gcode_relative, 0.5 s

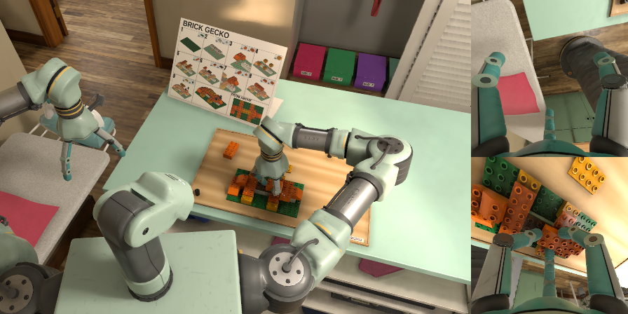R 450 -277 63, 6 -10 -99, -35 -93 7, 31, tips 0 -22 145, 21 12 146, -21 12 146. L 450 219 235, 0 0 -100, 0 -100 0, 142, tips 0 82 147, 71 -41 147, -71 -41 147. Base. Camera -209 -106 970, 65 -6 -76, -7 -100 2

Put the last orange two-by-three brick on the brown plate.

T1 G91 G1 X1.2 Y-1.2 Z-0.9 A4.7 B2.6 C0.1 S17.2
T1 M100 (thumb) 0.0 -6.3 2.3
T1 M100 (index) 16.1 5.4 6.4
T1 M100 (middle) -15.4 5.0 6.2
